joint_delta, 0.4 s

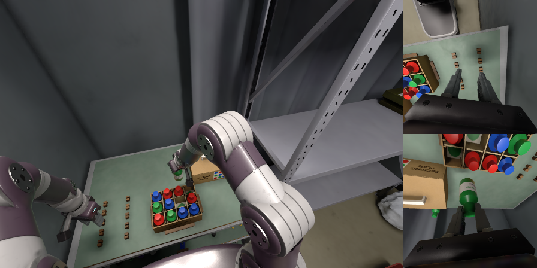R joints -20 17 35 98 -1 -1 1, 503 -29 233, 48 17 -86, -34 94 0, 26. L joints 22 7 45 102 0 26 -42, 357 310 202, 1 0 -100, 33 95 0, 38. Torso joints 801. Base. Camera 23 -19 882, 70 -18 -69, -25 -97 0

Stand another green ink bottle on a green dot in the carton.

R448385565650493404506495 L499501500499500500501500 B500500500
